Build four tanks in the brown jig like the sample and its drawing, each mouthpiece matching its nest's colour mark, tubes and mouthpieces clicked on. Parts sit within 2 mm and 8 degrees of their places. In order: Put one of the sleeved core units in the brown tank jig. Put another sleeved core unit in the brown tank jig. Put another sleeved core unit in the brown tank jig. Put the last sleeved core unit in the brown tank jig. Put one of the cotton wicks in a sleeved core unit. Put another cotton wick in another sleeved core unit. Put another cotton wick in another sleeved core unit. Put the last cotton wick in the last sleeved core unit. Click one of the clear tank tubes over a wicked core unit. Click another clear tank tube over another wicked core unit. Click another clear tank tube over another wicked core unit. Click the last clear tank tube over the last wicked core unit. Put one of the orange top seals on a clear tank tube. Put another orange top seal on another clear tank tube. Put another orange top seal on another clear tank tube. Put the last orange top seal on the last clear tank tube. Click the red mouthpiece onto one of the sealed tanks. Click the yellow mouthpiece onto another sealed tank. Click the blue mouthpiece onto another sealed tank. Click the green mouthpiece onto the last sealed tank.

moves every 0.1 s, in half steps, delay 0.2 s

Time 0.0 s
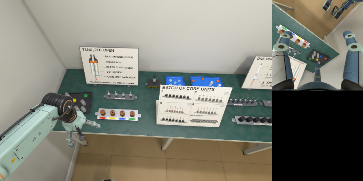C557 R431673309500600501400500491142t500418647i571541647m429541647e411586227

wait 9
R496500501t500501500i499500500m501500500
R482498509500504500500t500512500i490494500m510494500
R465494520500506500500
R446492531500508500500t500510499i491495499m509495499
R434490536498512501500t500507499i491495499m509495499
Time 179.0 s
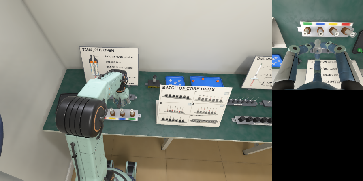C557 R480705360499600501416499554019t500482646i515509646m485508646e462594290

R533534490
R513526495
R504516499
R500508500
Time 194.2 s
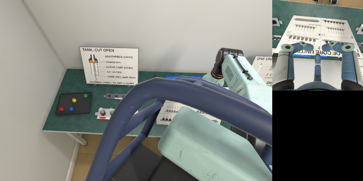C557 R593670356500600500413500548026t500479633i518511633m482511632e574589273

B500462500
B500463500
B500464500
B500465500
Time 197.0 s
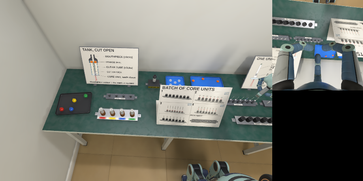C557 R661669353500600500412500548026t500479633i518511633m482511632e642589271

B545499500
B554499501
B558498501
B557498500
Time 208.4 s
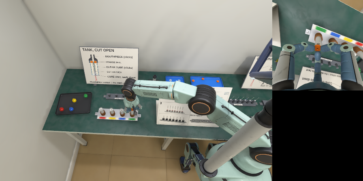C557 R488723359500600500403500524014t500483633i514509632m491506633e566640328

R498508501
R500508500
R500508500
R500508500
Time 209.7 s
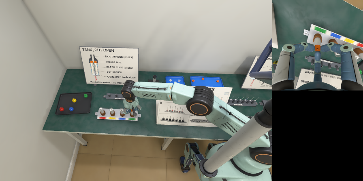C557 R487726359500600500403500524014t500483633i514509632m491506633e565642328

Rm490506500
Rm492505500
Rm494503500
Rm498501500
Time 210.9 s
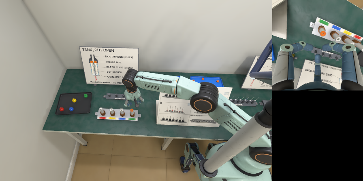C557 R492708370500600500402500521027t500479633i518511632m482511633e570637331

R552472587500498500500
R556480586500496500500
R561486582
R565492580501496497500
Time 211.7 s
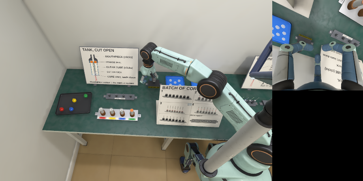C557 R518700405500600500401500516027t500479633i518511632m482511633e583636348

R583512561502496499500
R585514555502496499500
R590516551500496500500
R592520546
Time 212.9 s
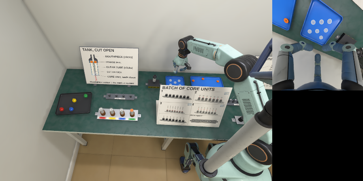C557 R578715433500600500400500508027t500479633i518511632m482511633e614624359

R596542504
R594546499499498498500
R588552496499496498500
R583558494
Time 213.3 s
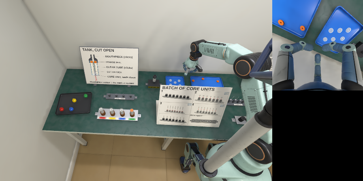C557 R599724434500600500400500506027t500479633i518511632m482511633e623622361

R568560493502498499500
R545558496502498499500
R525546497
R508532499
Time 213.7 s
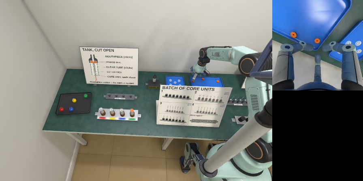C557 R614737433500600500400500504027t500479633i518511632m482511633e629625364

R502518499
R500508500500498500500
R500504500
hold
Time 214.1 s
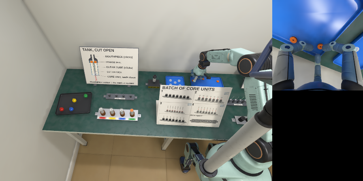C557 R615742433500600500400500503027t500479633i518511632m482511633e629627365

hold
hold
R498504501
R498508501
R498510501
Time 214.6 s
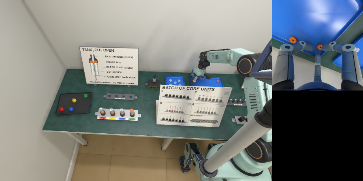C557 R615742433500600500400500503027t500479633i518511632m482511633e629627365

R498510501
R500514500
R500516500
R500514500
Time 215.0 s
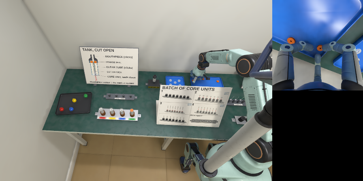C557 R615745433500600500400500503027t500479633i518511632m482511633e629629366

R500510500
R500506500
R500506500
hold
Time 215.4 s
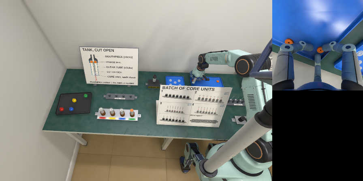C557 R615747433500600501400500503026t500479633i518511632m482511632e629630367

Rm499500500
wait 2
Rt500505500i496497500m503498501
hold
R501506497t500505500m503498501
Rt500504500i496498500m504497500
Rt500504500i500500501m499500500
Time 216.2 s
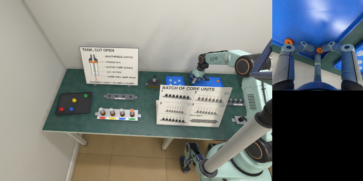C557 R615747433500600501400500503019t500483633i515509632m485509632e629630367

Rt500504500
Rt500504500
Rt500504500
Rt500505500
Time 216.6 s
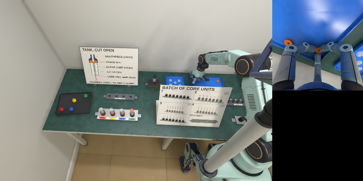C557 R615747433500600501400500503015t500488633i515508633m485509632e629630367

Rt500501499i497498498m502498499
Rt500502497i494496496m504496497
hold
R500498500t500502498i494498497
R500492500
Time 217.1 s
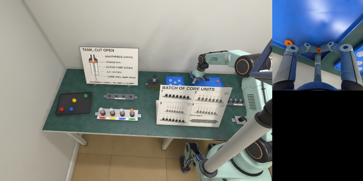C557 R615747433500600501400500503014t500489632i515508633m485509632e629630367

R501484502i495499498m504498499
R500482500t500502499i496499498m503499499
R497474499
R495460498t500501499m504498498
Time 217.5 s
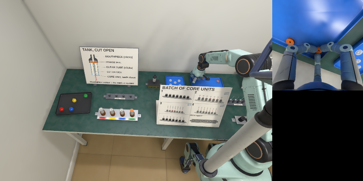C557 R615745433500600500400500503014t500489632i514508633m485509633e629628366

R483440496
R466424489
R448416481
R434420478
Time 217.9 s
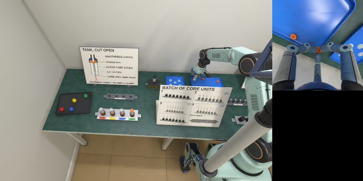C557 R611732432500600501400500503014t500489632i514508633m485509633e628622361

R424426475t500502499m505498497
R420430475i495498497
R417436472
R415442472
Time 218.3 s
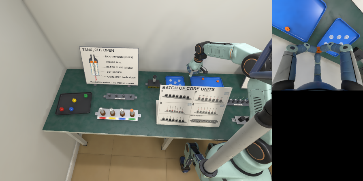C557 R595715426500600501400500503014t500489632i514508633m485509633e623614353

R412444471i496499498
R411448469
R409450468i495498497m505498496
R410452470m505498497
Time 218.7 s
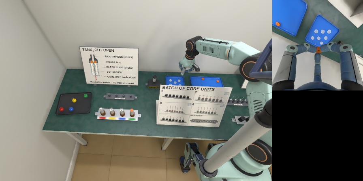C557 R575703420500600501400500503014t500489632i514508633m485509633e616612348

R410456470500498500500
R407458469i496499497
R407458469t500501499i496499498m504498497
R407460469
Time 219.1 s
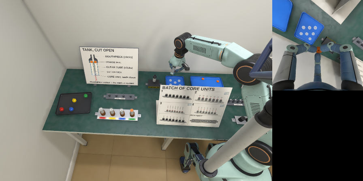C557 R555692413500600501400500502014t500489632i514508633m485509632e608613345

R420468475t500502499m505498497
R441478480i495499497
R463486488i496499498
R485492495t500502499m504499498
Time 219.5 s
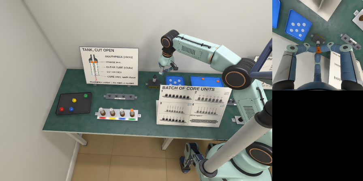C557 R538685407500600500400500502014t500489633i514508633m485509632e598618344

Ri497498498
hold
R500502500
hold
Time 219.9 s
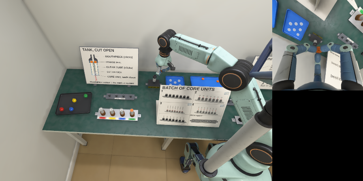C557 R536684406500600500400500502014t500489633i514509633m485509632e597618344

hold
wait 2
B498501500
B494505500
B489511500
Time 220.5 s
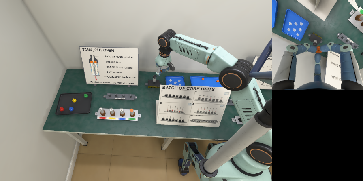C557 R536685406500600500400500502014t500489633i514509633m485509632e597618344

B483518500
R495502498 B477523500
B473527500
B470530500
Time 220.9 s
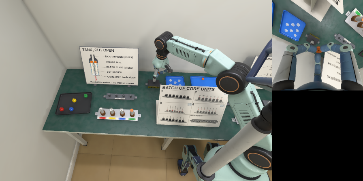C557 R529685399500600500400500502014t500489633i514509633m485509632e590619337

B467533500
B465535500
B465535500
B465534500
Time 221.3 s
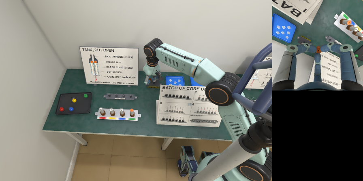C557 R514685386500600500400500502014t500489633i514509633m485509632e575619324

B467533500
B470530500
B473527501
B478523501
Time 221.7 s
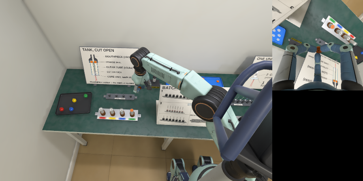C557 R498685371500600500400500502014t500489633i514509633m485509632e560619310

B483517500
B488511500
B494506500
hold
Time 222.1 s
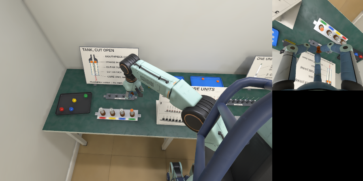C557 R490685363500600500400500502014t500489633i514509633m485509632e551619302

hold
hold
hold
hold
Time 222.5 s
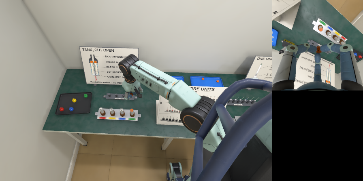C557 R490685364500600500400500502014t500489633i514509633m485509632e551619302

hold
hold
R489516498
R476534494
R462552491
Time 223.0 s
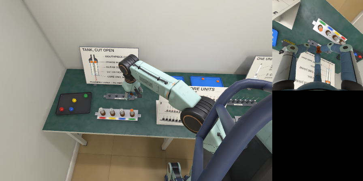C557 R490685363500600500400500502014t500489633i514509633m485509632e550619302

R455566489
R453578488500502500500
R455582489
R460584491i498497498
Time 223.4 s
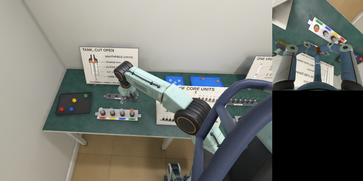C557 R481698361500600500400500502014t500489633i514509633m485509632e544627303

R467582493
R479568495
R490552497t500503498i496497498
R497534497i497497498
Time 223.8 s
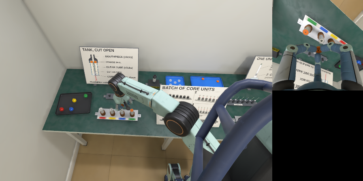C557 R473716359500600500400500503014t500489633i515508633m486509632e537636305

R500518500t500502498
R500508500m503499499
R500506500
Ri497498498
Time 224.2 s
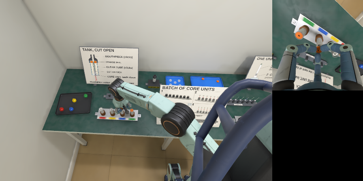C557 R472722359500600500400500503014t500489633i515508633m486509632e537637305

hold
hold
hold
hold
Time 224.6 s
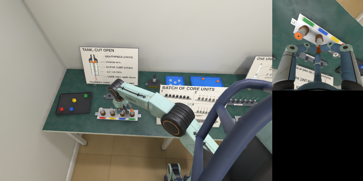C557 R472723359500600500400500503014t500489632i515508633m486509632e537637305

hold
hold
R501498502
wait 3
R496504500
R493508498
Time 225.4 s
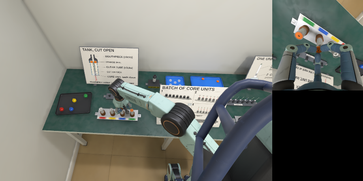C557 R472722359500600500400500503014t500489632i515508633m486509632e537637305

R495508498
R497506499
R500506500
R500508500
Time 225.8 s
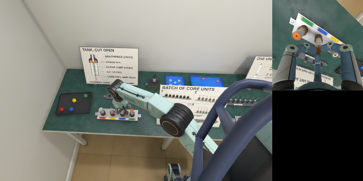C557 R471724359500600500400500503014t500489632i515508633m486509632e536639305

R500508500
R500506500
R500504500t500502499m502498498
hold
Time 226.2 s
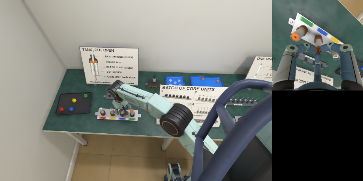C557 R471726359500600500400500503014t500489632i515508633m486509632e536639306

hold
hold
Rt500501499i499499499m501499499
Rt500500499i500500501m500500501
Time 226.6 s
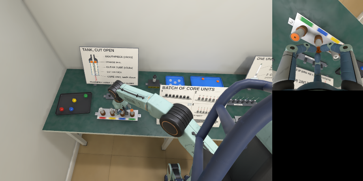C557 R471726359500600500400500503014t500488633i514508633m485508632e536639306

Rt500498500i502501500m498501500
Rt500495500i504502500m496502500
Rt500491501i504502500m496503500
Rm498501500
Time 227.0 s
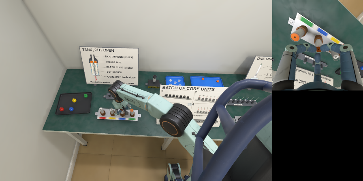C557 R471726359500600500400500503018t500486632i516509633m484509632e536639306

Ri501501500
hold
R501490502
R503470501
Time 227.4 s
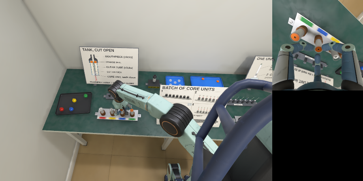C557 R471726359500600500400500503026t500479633i518510633m481510632e536639306

R510446505500498500500
R523428509500494500500
R536418516500492500500
R549418522500492500500
